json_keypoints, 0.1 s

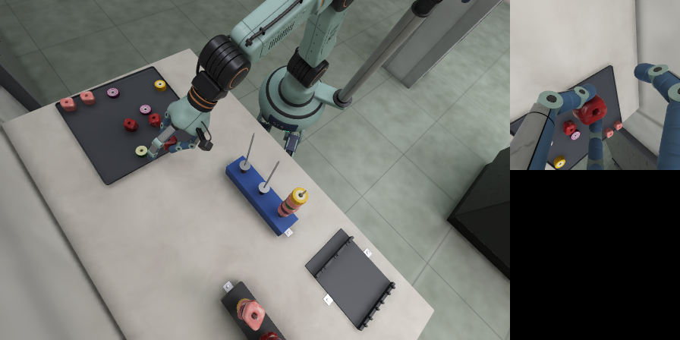R 533 -262 206, 44 -37 -82, 12 -88 46, 57, tips 0 -7 146, 50 29 147, -38 23 147. Base. Camera 773 -45 743, -44 0 -90, -32 93 16
{"arm": {"points": [480.3, -217.8, 304.4, 528.0, -227.9, 188.2, 537.1, -295.6, 223.2], "thumb": [0.0, -7.4, 146.3], "index": [50.0, 28.9, 146.8], "middle": [-37.6, 22.9, 147.3]}, "base": [0.0, 0.0, 0.000]}

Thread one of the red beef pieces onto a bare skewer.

{"arm": {"points": [469.0, -162.7, 340.4, 518.5, -176.2, 227.5, 529.2, -230.6, 255.9], "thumb": [0.0, -3.0, 144.3], "index": [50.2, 29.1, 146.8], "middle": [-29.2, 16.8, 145.9]}, "base": [0.0, 0.2, 0.000]}
